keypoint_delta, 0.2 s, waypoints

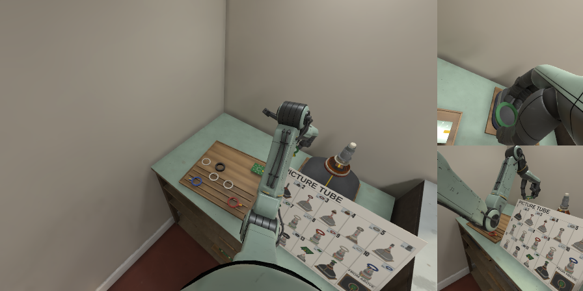R 292 560 525, -1 100 2, 82 0 58, 45, tips 19 24 148, 31 87 150, 8 88 150, -14 52 67. Base. Camera 819, 0 72 69, 100 0 0

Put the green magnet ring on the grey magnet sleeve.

R544470500513500514494499488t502512498i499495499m501493498r500500500 B500500500
